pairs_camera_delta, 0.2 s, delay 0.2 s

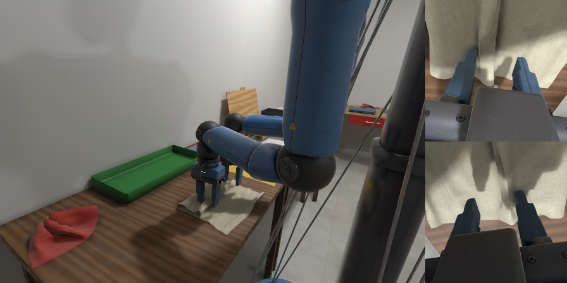R 74 148 857, -2 95 30, -84 -18 51, 46. L -15 189 723, -2 95 30, 84 18 -51, 46. Base. Camera 456, 4 -95 -32

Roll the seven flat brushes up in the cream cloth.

R: position x=+7 y=-9 z=-7 rotation rx=+0.8 ry=-0.3 rz=+1.0 | L: position x=+7 y=-9 z=-7 rotation rx=+0.7 ry=-0.3 rz=+1.0 | base forward=+0 left=+0 turn_left=+0.0
